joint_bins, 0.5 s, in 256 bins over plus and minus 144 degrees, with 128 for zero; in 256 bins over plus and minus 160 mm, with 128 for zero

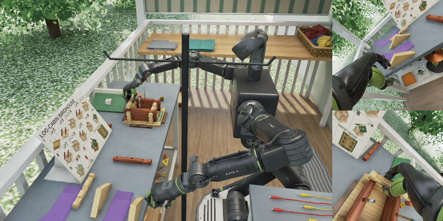R joints 96 32 -100 65 75 -56 42, 681 -214 129, -1 1 -100, 100 -2 -1, 19, tips 15 30 124, 24 63 125, 7 63 125, -10 43 56, -22 42 51. L joints 35 116 -58 111 105 -19 -3, 381 523 131, 16 0 -99, -99 0 -16, 37, tips 15 -21 124, 24 -73 125, 6 -73 125, -10 -40 66, -22 -39 59. Torso joints 385. Base. Camera 243 1170 942, 13 -84 -53, -99 -14 -3

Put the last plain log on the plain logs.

128 128 128 128 128 128 128 9 128 128 128 128 127 127 128 128 128 128 128 128 128 128 128 128 128 128 128 128 128 128 97 128 128 128 128 128 128 128 128 128 128 128 128 128 128 128 128 128 128 128
